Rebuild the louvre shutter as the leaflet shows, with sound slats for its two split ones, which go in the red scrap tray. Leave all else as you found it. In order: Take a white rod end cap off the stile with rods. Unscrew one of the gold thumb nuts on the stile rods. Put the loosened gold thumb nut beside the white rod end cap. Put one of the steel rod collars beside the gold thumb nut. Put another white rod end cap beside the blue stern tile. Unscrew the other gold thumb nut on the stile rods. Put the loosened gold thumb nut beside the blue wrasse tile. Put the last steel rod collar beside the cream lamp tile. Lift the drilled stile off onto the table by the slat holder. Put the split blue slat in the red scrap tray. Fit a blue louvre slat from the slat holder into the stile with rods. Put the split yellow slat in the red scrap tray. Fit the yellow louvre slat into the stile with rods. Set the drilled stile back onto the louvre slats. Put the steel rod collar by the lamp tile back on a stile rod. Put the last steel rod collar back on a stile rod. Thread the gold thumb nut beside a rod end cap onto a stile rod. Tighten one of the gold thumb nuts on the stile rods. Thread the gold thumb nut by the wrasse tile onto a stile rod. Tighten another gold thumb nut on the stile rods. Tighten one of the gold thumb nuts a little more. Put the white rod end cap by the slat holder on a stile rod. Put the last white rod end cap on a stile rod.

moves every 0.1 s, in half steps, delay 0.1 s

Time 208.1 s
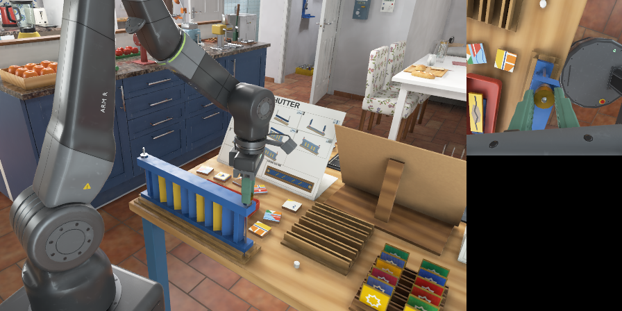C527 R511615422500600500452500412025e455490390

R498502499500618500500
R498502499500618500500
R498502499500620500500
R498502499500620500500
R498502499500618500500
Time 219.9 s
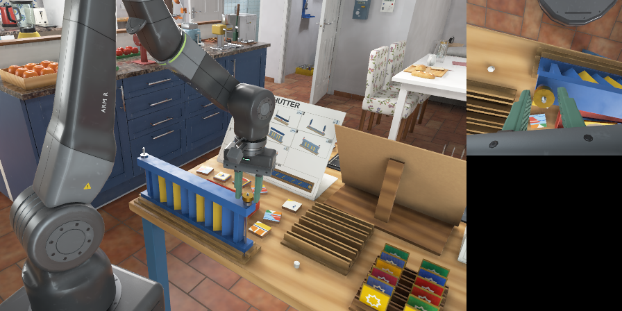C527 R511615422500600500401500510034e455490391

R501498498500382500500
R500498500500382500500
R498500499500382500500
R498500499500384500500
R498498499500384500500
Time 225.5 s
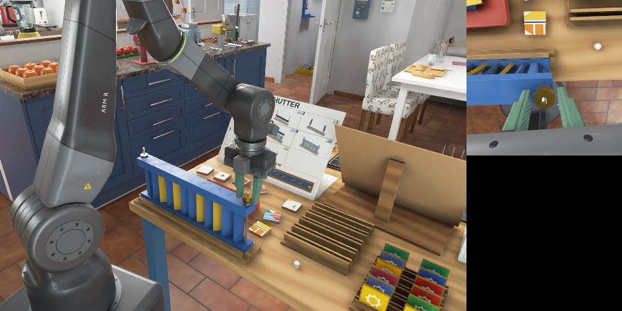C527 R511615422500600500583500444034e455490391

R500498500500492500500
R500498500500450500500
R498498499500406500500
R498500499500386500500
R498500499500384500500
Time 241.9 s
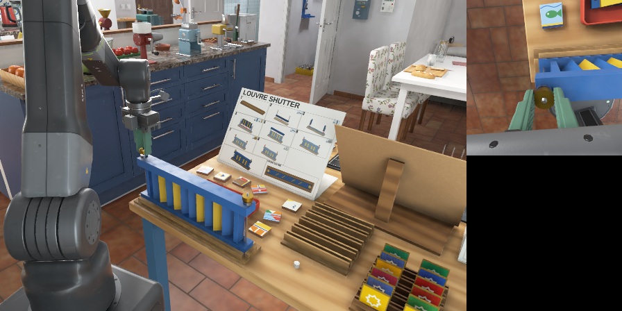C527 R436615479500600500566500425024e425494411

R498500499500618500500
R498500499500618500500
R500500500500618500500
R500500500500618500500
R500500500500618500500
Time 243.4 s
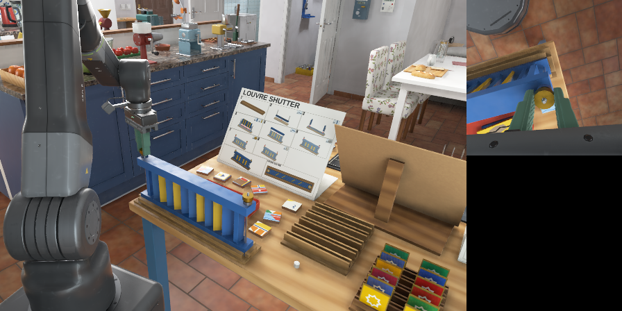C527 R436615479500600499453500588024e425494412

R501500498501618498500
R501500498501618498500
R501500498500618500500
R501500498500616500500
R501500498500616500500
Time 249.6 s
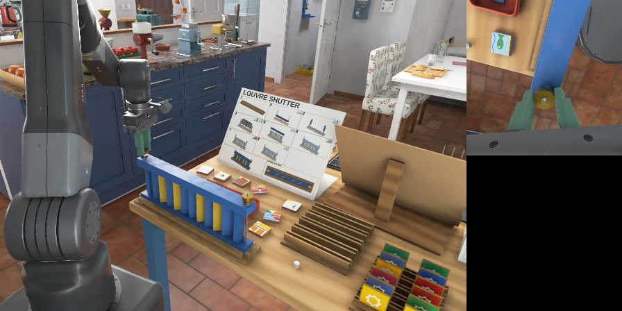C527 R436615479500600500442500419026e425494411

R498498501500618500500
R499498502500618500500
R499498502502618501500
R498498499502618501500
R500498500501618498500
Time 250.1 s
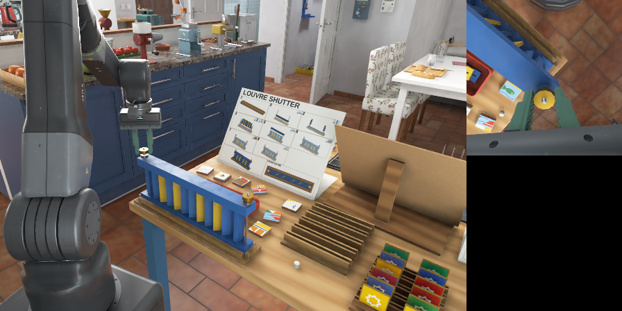C527 R436615479500600500402500518026e425494411

R500498500500616500500
R500498500500616500500
R500498500501618498500
R500498500502618499500
R500498500501618498500
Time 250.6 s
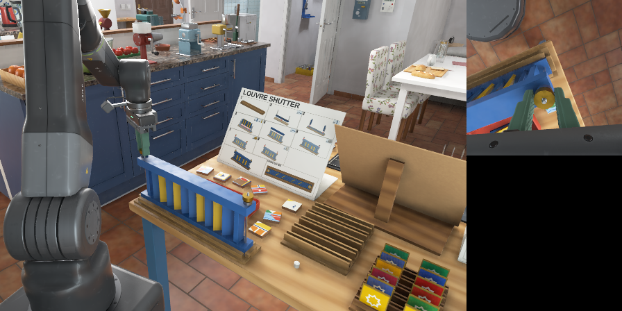C527 R436615479500600499473501596026e425494412

R501498498500618500500
R501498498502618501500
R501498498502618501500
R501498498500618500500
R501498498500618500500
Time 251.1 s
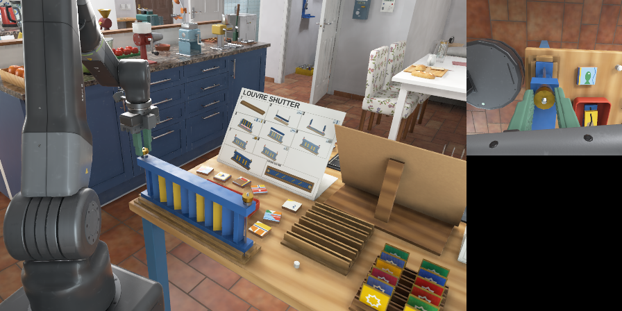C527 R436615480500600500568500574026e425494412

R501498498500610500500
R501498498500568500500
hold
hold
R501498498500500500500
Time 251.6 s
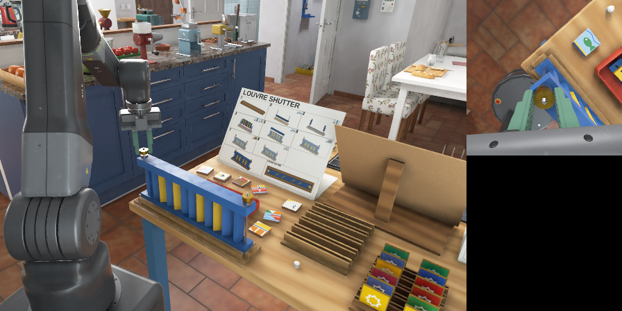C527 R436615480500600500596500530026e425494412

hold
R501498498500500500510
R501498498500500500508
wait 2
R501498496500492500500
R501498496500450500500
R501500498500406500500
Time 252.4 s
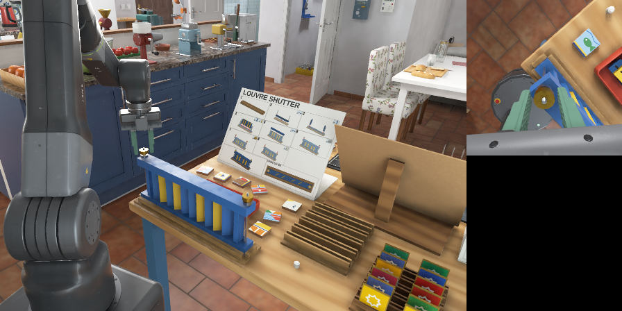C527 R436615479500600500593500537034e425494411

R501500498500386500500
R501498498500382500500
R501498498500382500500
R501498498500384500500
R501500498499384502500
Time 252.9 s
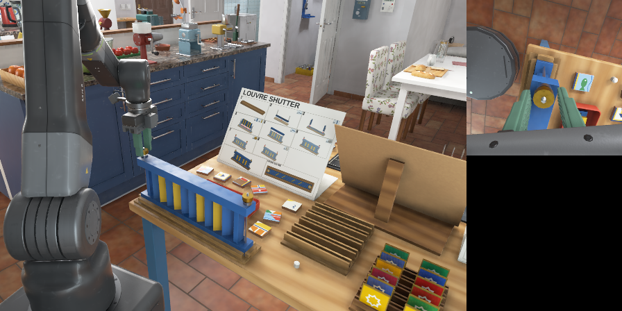C527 R436615479500600500511500599034e425494412

R501500498499382502500
R501498498500382500500
R501498498500382500500
R499498498500382500500
R501500498500382500500
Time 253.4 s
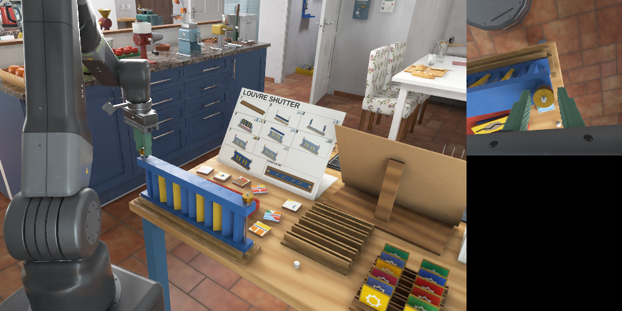C527 R436615479500600500415500553034e425494412

R501498498500382500500
R501498498500384500500
R501498498500384500500
R501500498500382500500
R501500498500382500500
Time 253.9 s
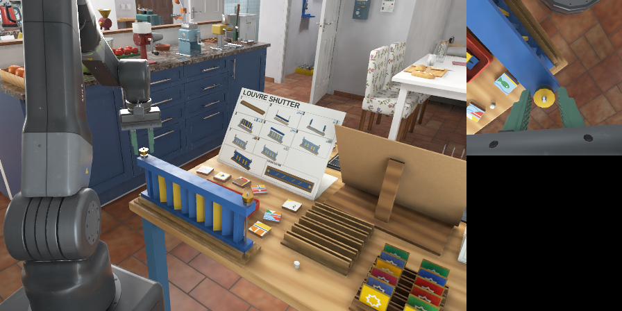C527 R436615480500600500415500447034e425494412

R501498498500382500500
R501498498500382500500
R501498498500382500500
R501498498499382502500
R501498498499384502500
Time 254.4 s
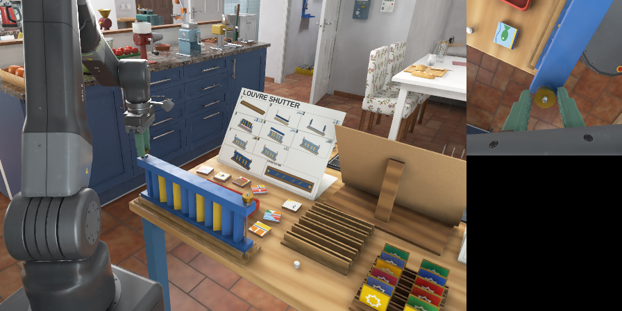C527 R436615480500600499523499403034e425494412

R501500498502384501500
R501500496502382501500
R501498496500382500500
R501498498500390500500
R500498500500432500500
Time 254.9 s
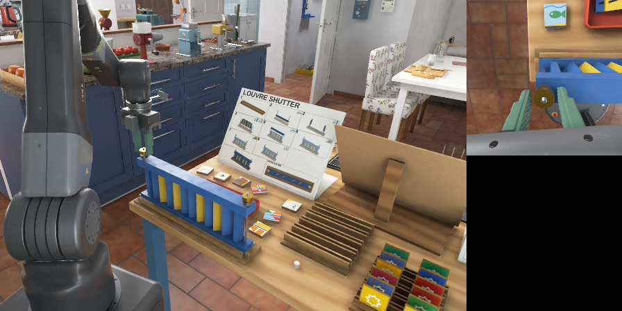C527 R436615479500600500594500467034e425494412

hold
hold
R499500496502500501500
hold
R501498498500500500500
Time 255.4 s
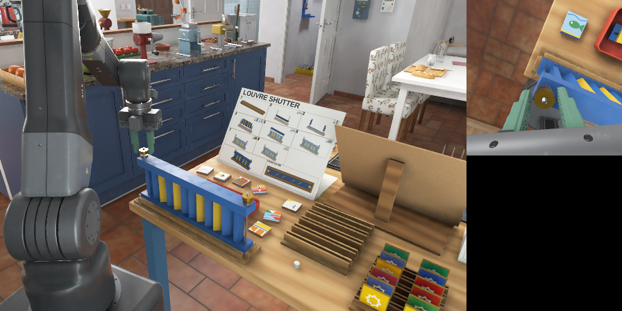C527 R436615479500600500599500487034e425494411

hold
hold
R501498498500500500466
hold
hold
R501500498
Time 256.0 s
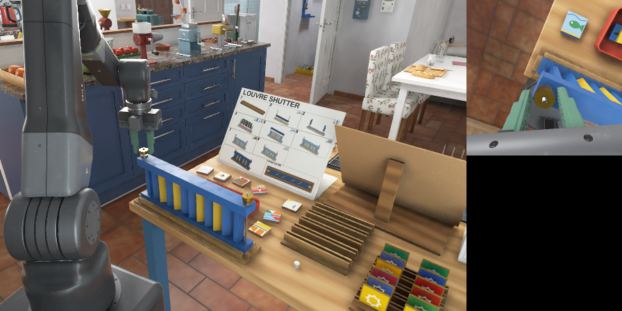C527 R436615479500600500599500487025e425494412

hold
hold
R501500498500508500500
R501500498500550500500
R501500498500594500500
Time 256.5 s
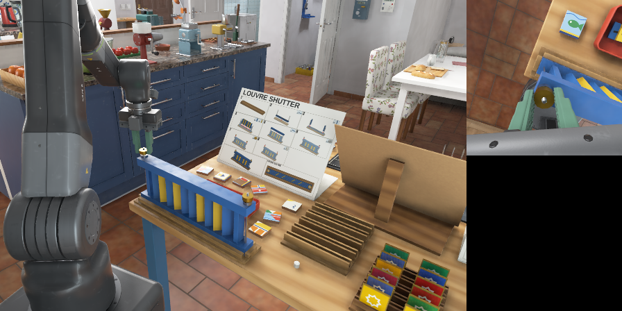C527 R436615479500600500596500471025e425494412

R501500498500614500500
R499500498500618500500
R499500498500618500500
R499500498500618500500
R500500500500618500500
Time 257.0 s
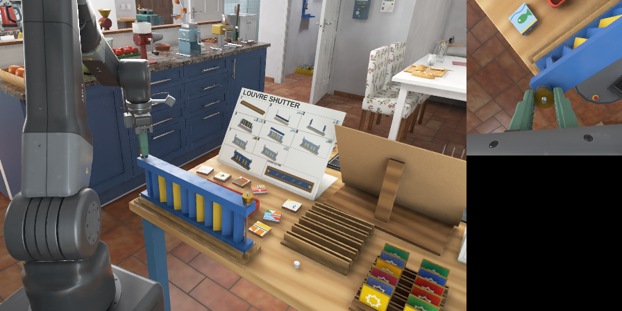C527 R436615479500600500516500401024e425494411

R500500500500618500500
R500500500500618500500
R498500499500616500500
R500500500500616500500
R500500500500618500500
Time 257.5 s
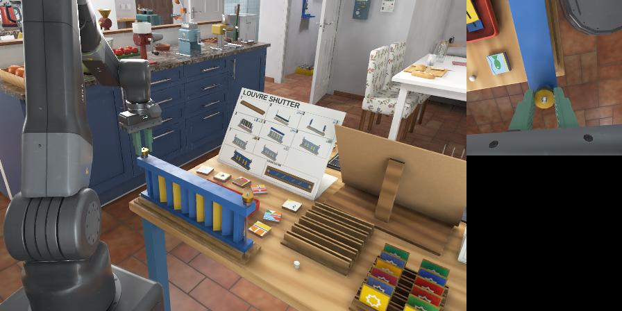C527 R436615479500600500418500442024e425494411

R500500500500618500500
R500500500500618500500
R500500500500618500500
R500500500500618500500
R500500500500618500500
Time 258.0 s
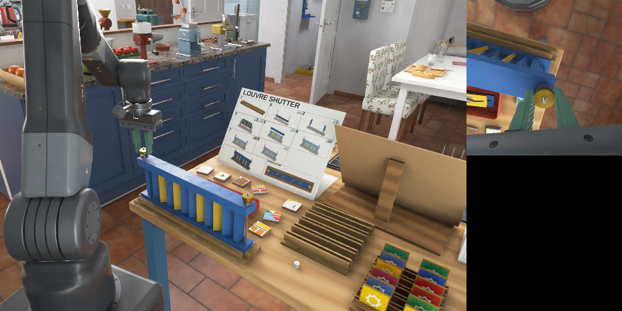C527 R436615479500600500413500549024e425494412

R500500500500618500500
R500500500500618500500
R501500498500618500500
R501500498500616500500
R501500498500616500500
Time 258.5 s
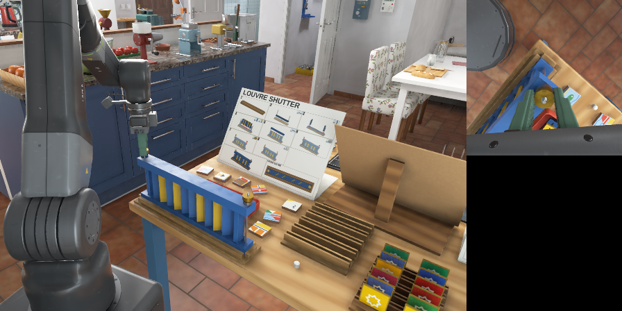C527 R436615479500600500507500600024e425494412

R501500498500618500500
R501500498500618500500
R501500498500618500500
R501500498500610500500
R501500498500568500500
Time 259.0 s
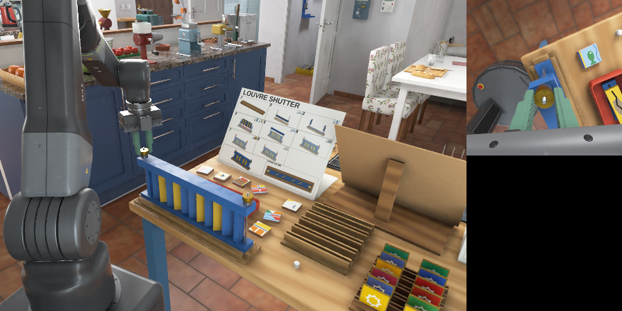C527 R436615479500600500592500539024e425494412

R501500498500524500500
hold
hold
R501500498500500500510
hold
hold
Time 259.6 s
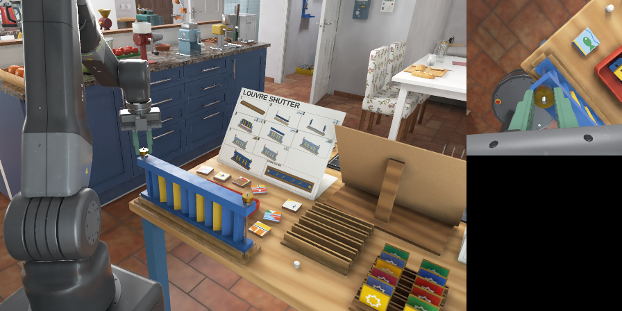C527 R436615479500600500596500529026e425494412

hold
R501498498500490500500
R501498498500450500500
R501498498500406500500
R501498498500386500500
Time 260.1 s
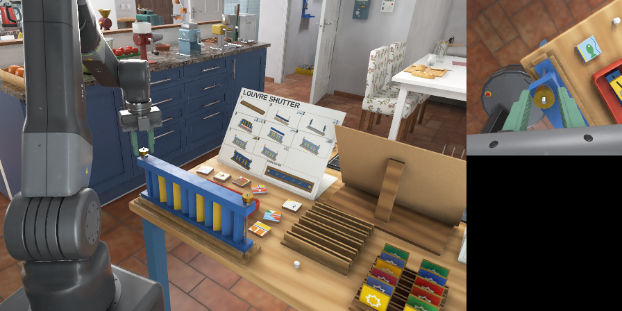C527 R436615479500600500578500562034e425494412

R501498498499382502500
R501500498499382502500
R501500498500382500500
R501498498500382500500
R501498498500384500500
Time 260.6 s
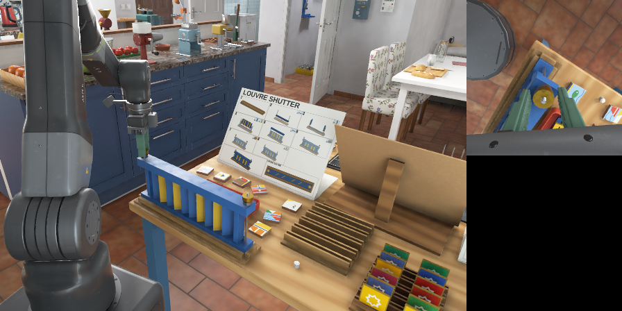C527 R436615479500600500477500597034e425494412

R501498498500384500500
R499498498500382500500
R501498498500382500500
R501500498499382502500
R501500498499382502500
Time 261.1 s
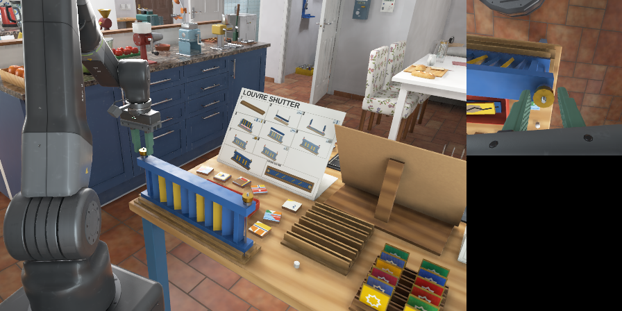C527 R436615479500600500402500522034e425494412

R501500498500382500500
R501498498502384501500
R501498498500384500500
R501498498500382500500
R501500498500382500500
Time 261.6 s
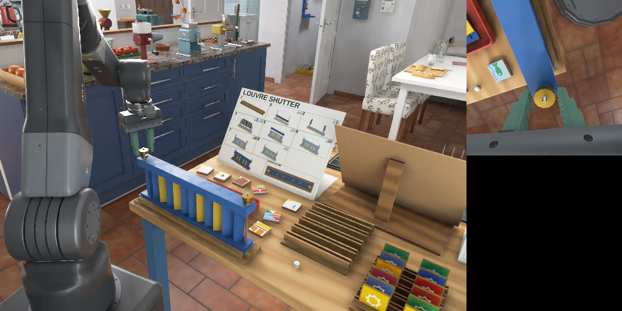C527 R436615480500600499438499421034e425494412

R501498498502382501500
R501498498502382501500
R501498498500382500500
R501500498500382500500
R501500498500384500500
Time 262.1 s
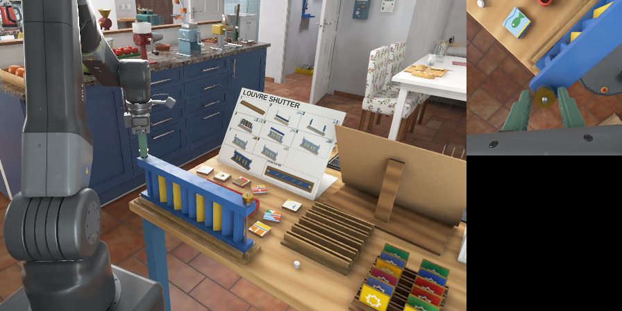C527 R436615480500600500544500410034e425494412

R501498496500384500500
R501498498502382501500
R501498498502390501500
R501498498500432500500
hold
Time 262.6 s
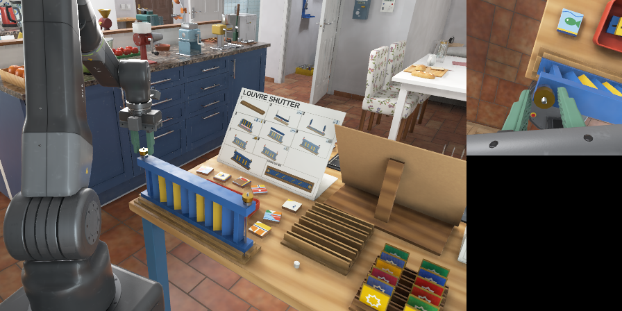C527 R436615479500600500599500486034e425494412

hold
R501500498500500500500
hold
R501498498500500500466
hold
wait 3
